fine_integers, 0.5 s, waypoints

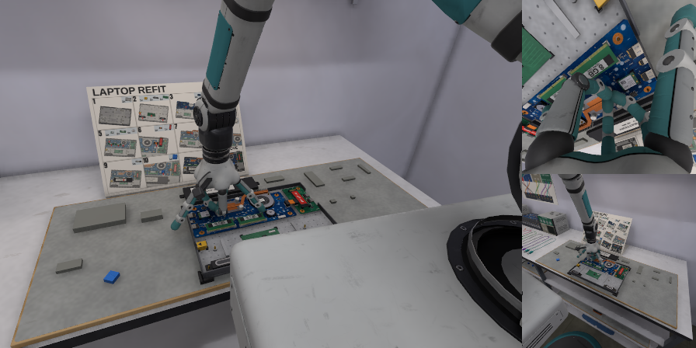R 571 161 39, 0 0 -100, 100 9 0, 0, tips 0 -6 132, 107 -35 134, 7 6 134, -6 5 132, -103 -34 137. Base. Camera -2 248 501, 81 -27 -52, -29 -96 5
57050,16149,3871,-21217,-23138,-14,0,0,-624,13153,10706,-3475,13450,663,606,13370,-598,492,13180,-10344,-3369,13698,0,0,0

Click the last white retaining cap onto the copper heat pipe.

56937,16092,5883,-21206,-23125,30,2013,0,-1830,13235,11105,-3575,13051,1064,1412,13271,-1012,1415,13268,-11278,-3679,12982,3,-6,-4
